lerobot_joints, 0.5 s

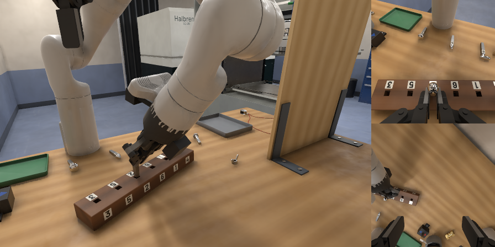R joints 45 21 -1 80 1 79 133, 376 3 313, 0 0 -100, 0 -100 0, 85. L joints 6 53 -27 90 12 83 -20, 346 199 89, -63 20 -75, 30 96 1, 9. Camera 574 -149 303, -33 88 -34, 94 34 -3
{"right_j1.pos": 45.3, "right_j2.pos": 20.9, "right_j3.pos": -1.5, "right_j4.pos": 79.6, "right_j5.pos": 0.5, "right_j6.pos": 79.5, "right_j7.pos": 133.2, "right_grip.pos": 100, "left_j1.pos": 6.2, "left_j2.pos": 52.8, "left_j3.pos": -26.6, "left_j4.pos": 90.5, "left_j5.pos": 12.1, "left_j6.pos": 82.7, "left_j7.pos": -20.3, "left_grip.pos": 11}

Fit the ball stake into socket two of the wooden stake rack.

{"right_j1.pos": 45.3, "right_j2.pos": 20.9, "right_j3.pos": -1.5, "right_j4.pos": 79.6, "right_j5.pos": 0.5, "right_j6.pos": 79.5, "right_j7.pos": 133.2, "right_grip.pos": 100, "left_j1.pos": 6.3, "left_j2.pos": 53.5, "left_j3.pos": -26.4, "left_j4.pos": 90.6, "left_j5.pos": 12.3, "left_j6.pos": 81.9, "left_j7.pos": -20.3, "left_grip.pos": 0}
